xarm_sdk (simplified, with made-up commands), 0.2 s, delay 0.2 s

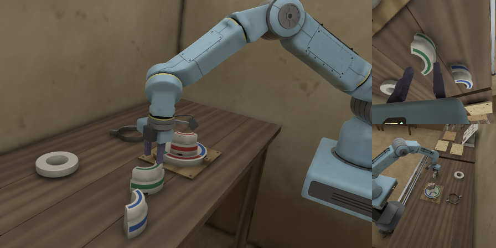R 520 427 863, 0 0 -100, -95 31 0, 42. Base. Camera 143 1014 1238, 43 -82 -37, -86 -50 10
arm.set_servo_cartesian([520.2, 426.8, 863.2, 179.8, -0.2, -108.2])
arm.set_gripper_position(500)
base.move(0.0, 0.0, 0.0)

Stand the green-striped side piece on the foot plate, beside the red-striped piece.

arm.set_servo_cartesian([519.4, 429.6, 863.0, 179.6, 0.0, -108.1])
